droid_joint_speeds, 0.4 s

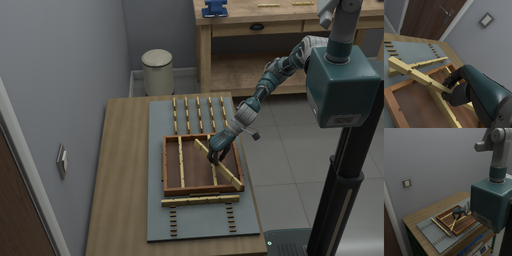R joints 11 46 -52 122 6 -50 40, 420 -63 934, 18 7 -98, 86 47 19, 7, tips 15 34 124, 25 55 126, 6 56 125, -10 43 56, -22 42 51. Torso joints 864. Base. Camera 562 1108 2147, -3 -75 -66, -100 6 -2

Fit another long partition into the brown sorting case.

[-0.71, -0.04, 0.41, 0.19, -0.94, -0.39, 0.83, 1.00, 0.000, 0.000, 0.000, 0.000, 0.000, 0.000, 0.000, 0.000, 0.000, 0.000, 0.000, 0.000, 0.000, 0.000, 0.000, 0.001, 0.000, 0.000, 0.000]
